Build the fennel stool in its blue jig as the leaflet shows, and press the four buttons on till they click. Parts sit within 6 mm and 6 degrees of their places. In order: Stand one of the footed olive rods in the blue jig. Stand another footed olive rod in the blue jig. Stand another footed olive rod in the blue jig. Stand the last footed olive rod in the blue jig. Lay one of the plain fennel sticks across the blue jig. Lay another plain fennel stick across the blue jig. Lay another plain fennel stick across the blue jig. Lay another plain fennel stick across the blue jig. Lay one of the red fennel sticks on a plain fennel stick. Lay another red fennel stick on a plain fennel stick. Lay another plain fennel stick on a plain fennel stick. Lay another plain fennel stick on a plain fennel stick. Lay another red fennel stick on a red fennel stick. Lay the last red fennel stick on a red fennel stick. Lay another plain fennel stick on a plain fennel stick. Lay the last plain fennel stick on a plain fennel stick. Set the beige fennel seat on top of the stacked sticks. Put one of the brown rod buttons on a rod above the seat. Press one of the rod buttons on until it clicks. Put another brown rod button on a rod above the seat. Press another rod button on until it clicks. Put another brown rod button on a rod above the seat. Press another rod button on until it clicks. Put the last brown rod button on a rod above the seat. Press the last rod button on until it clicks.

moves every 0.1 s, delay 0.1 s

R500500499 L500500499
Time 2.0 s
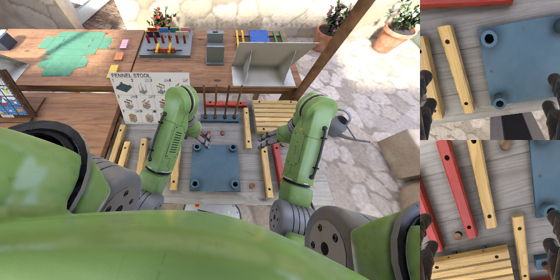C564 R572646316500600500402500520126t518426647i518574647m482574647r482426647e553611247 L480646323500600500598500480126t518574647i518426647m482426647r482574647e453610256

R494504504t500506500i500494500m500494500r500506500 L499506506
R485510512500499500500t500512500i500489500m500489500r500511500 L499516516500499500500
R475517520500498500500t500511500i500489500m500489500r500511500e499511513 L498526527500497500500e503510510
R468523526500497500500t500509499i500490499m500490499r500511499 L497532534500495500500
R464525529501496500500t500506500i500489500m500489500r500511500e496508517 L495525540501494500500
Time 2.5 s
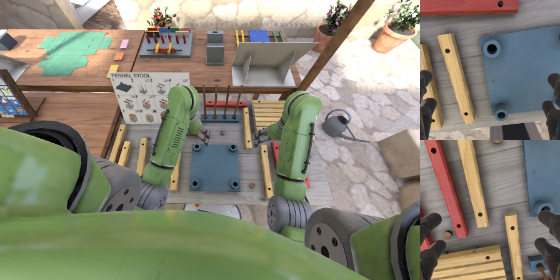C564 R565652322500600499402500519108t518438647i518562647m482562647r482438647e553614250 L480654331500600499598500482126t518574647i518426647m482426647r482574647e455613261

R463525530501496500500t500505500i500489500m500489500r500511500 L491509544501493500500
R463524531501496501500t500505500i500488500m500488500r500512500 L487492545501492499500
R464523531501496501500t500507500i500489500m500489500r500511500 L485479545502491499500
R464523532502496501500t500508500i500489500m500489500r500511500 L484472545502491500500
R464523532502496500500t500509500i500488500m500488500r500512500 L483470545501491501500
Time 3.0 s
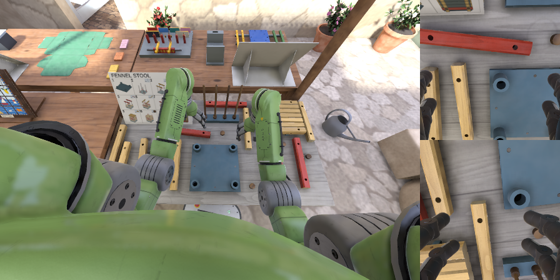C564 R548664337500600499401501512084t518447647i518547647m482547647r482454647e550619262 L475655352501600499600499495126t518574647i518426647m482426647r482574647e459612279

R464522532502495500500t500509500i500488500m500488500r500512500 L484472536501493500500
R464522531501495501500t500509500i500488500m500488500r500512500 L485476524501496500500
R464522531501496501500t500508500i500488500m500488500r500512500 L490484512501498500500
R464522530502497501500t500511500i500488500m500488500r500512500 L496492503
R470520525502498501500t500512500i500494500m500494500r500506500
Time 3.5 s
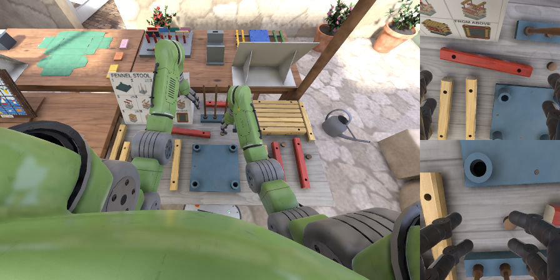C564 R529676353501600498400501504052t518461647i518529647m482529647r482471647e543621278 L467643368500600499600500505126t518574647i518426647m482426647r482574647e459602295

R479517517502498501500t500512500i500495500m500495500r500505500
R488511509t500509500i500499500m500499500r500501500 L501499499
R496505503t500508497i500484495m500484495r500515495
R500501500t500502500i500499500m500499500r500501500
Rt500504500i500495499m500495499r500505499
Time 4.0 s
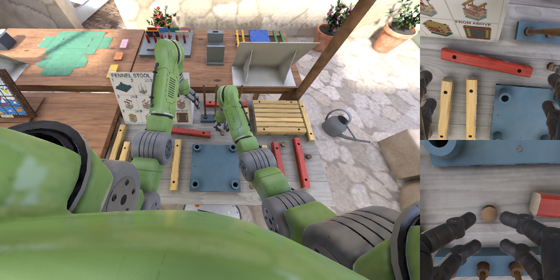C564 R519684362500600499400500501025t518477646i518519646m482519646r482481646e538619287 L467642368500600500600500505126t518574647i518426647m482426647r482574647e459602295

Rt500511498i500489496m500489496r500511496
Rt500501500i500504501m500504501r500496501
R501499499
L500499498
Rt500498501
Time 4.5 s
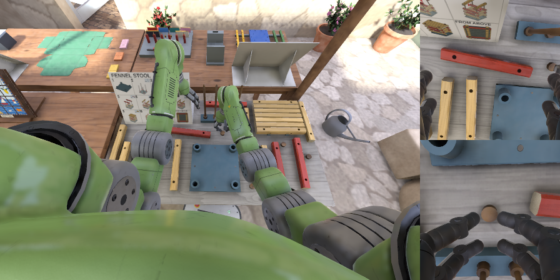C564 R519684362500600500400500501021t518481646i518518646m482518646r482482646e538619287 L467642368500600500600500505126t518574647i518426647m482426647r482574647e459602295

R501499498
hold
R501499499 L501499499
R501501499
R501510499
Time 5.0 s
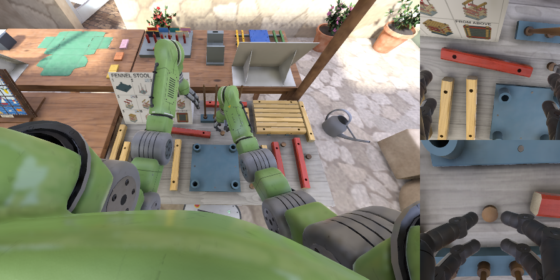C564 R519684362500600500400500501024t518479647i518520647m482520647r482480647e538619287 L467642368500600500600500505126t518574647i518426647m482426647r482574647e459602295

R501520499
R501528500
R501530500
R500525499
R500517499
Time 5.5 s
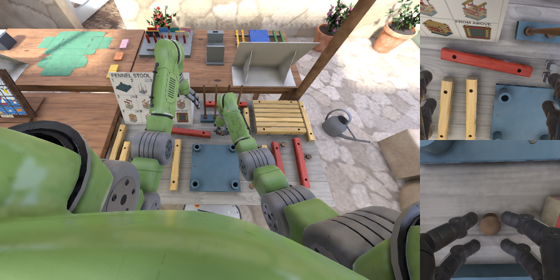C564 R519696362500600499400500501024t518480647i518520647m482520647r482480647e538621288 L467642368500600500600500505126t518574647i518426647m482426647r482574647e459602295

hold
R501501498
hold
hold
Rt500503500i500497500m500497500r500503500
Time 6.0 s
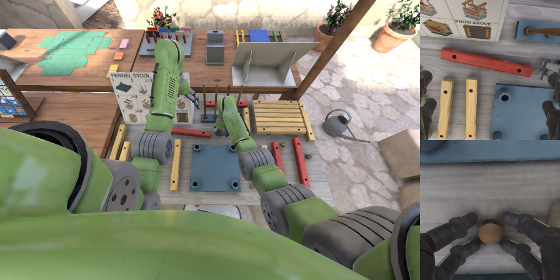C564 R519699362500600500400500501024t518480647i518520647m482520647r482480647e538621288 L467642368500600500600500505126t518574647i518426647m482426647r482574647e459602295

Rt500505500i500495500m500495500r500505500
Rt500505500i500495500m500495500
Rt500505500i500495500m500495500r500505500
Rt500505500i500495500m500495500r500505500
Rt500505500i500495500m500495500r500505500
Rt500505500i500495500m500495500r500505500
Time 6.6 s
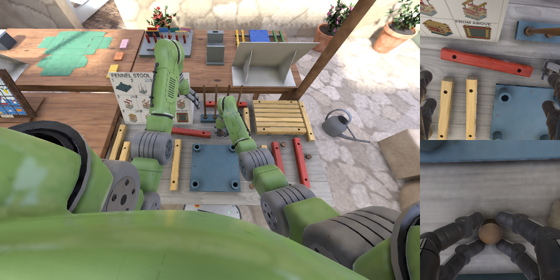C564 R519699362500600500400500501012t518486647i518514647m482514647r482486647e538621288 L467642368500600500600500505126t518574647i518426647m482426647r482574647e459602295

Rt500505500i500495500m500495500r500505500
Rt500501500i500495500m500499500r500505500
Rt500502499i500496498m500496498r500504498
Rt500505497i500492496m500491496r500508496
Rt500506497
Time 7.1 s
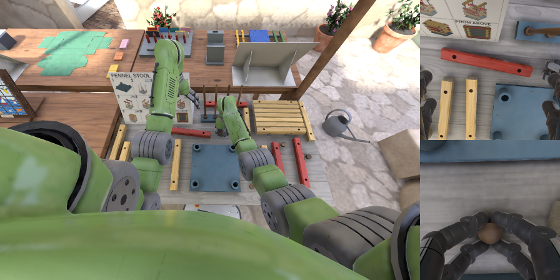C564 R519699362500600500400500501002t519491647i518509647m482510647r482491647e538621288 L467642368500600500600500505126t518574647i518426647m482426647r482574647e459602295

Rt500506498i500493497m500492497r500507497
hold
hold
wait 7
R500498499
R500494499
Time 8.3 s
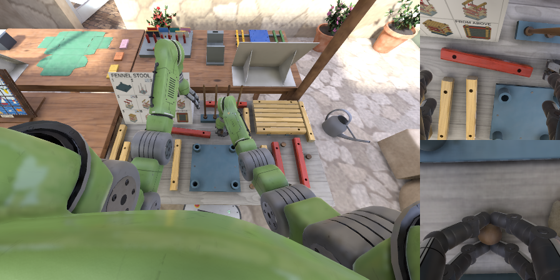C564 R519699362500600500400500501000t519494646i518507646m482506646r482493646e538621288 L467642368500600500600500505126t518574647i518426647m482426647r482574647e459602295

R501488499
R504484500
R509483503
R518489508
R524497513
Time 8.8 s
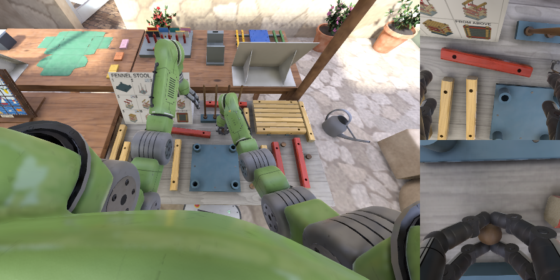C564 R520694362500600500400500501000t519494646i518507646m482506646r482493646e539621288 L467642368500600500600500505126t518574647i518426647m482426647r482574647e459602295

R522508517
R515515517
R508516511
R502512503
R500506498
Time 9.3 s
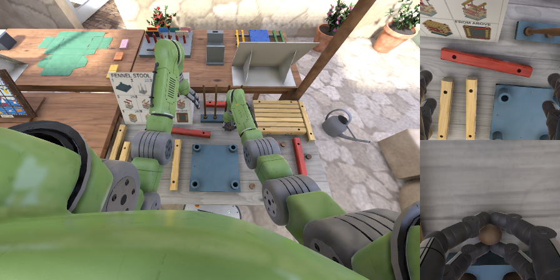C564 R529698370500600499400500501000t519494646i518507646m482506646r482493646e541616296 L467642368500600500600500505126t518574647i518426647m482426647r482574647e458602294

R500501498
hold
hold
Rt499503498
Rt499498499i500499499m500500499r500501499
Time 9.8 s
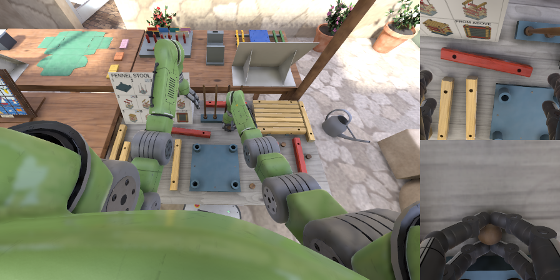C564 R529700371500600500400500501000t519494646i518507646m482506646r482493646e541616297 L467642368500600500600500505126t518574647i518426647m482426647r482574647e459602295

Rt500490500i500509500m500509500r500491500
R500499498t500486501i500515501m500515501r500486501
Rt500486501i500515501m500515501r500485501
Rt500493501i500509501m500509501r500491501
Rt500497500
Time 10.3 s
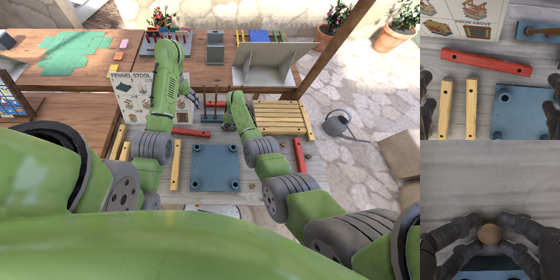C564 R529700371500600500400500501022t519480646i518519646m482519646r482481646e541616297 L467642368500600500600500505126t518574647i518426647m482426647r482574647e459602295

Ri500501500r500499500
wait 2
Rt500501500
hold
R501498499
R501491499
R502484498
R508479493
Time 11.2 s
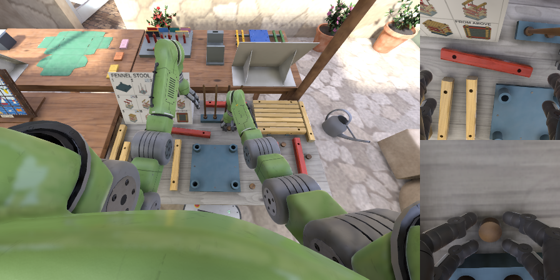C564 R530697370500600500400500501027t519478646i518522646m482522646r482478646e541616296 L467642368500600500600500505126t518574647i518426647m482426647r482574647e459602295

R517478485500499500500
R529478476500497500500
R537479470499495500500
R542479466499491500500
R542480466499487500500
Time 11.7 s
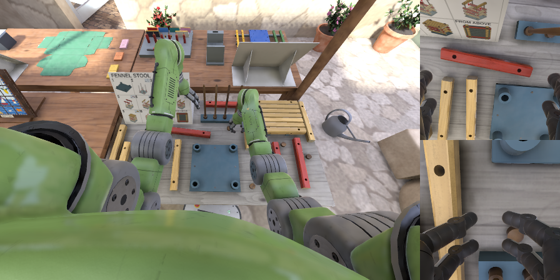C564 R542686360500600501400500496027t519479646i518522646m482522647r482478646e547622284 L467642368500600500600500505126t518574647i518426647m482426647r482574647e459602295

R542481467499484499500
R542480468499482499500
R543480468499480499500
R543480468499479500500
R544480468499478500500
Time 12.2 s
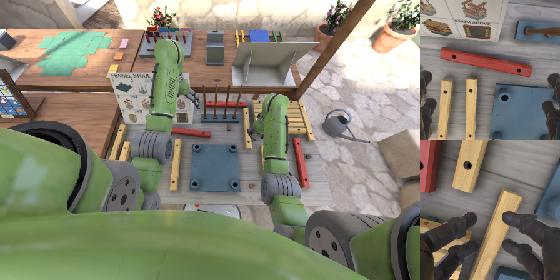C564 R564676344500600501406500465027t519478646i518522646m482522647r482478646e554624268 L467642368500600500600500505126t518574647i518426647m482426647r482574647e458602295

R544480468499477499500
R544481468499477499500
R543480468499477499500
R543480468499477499500
R543480468499477499500
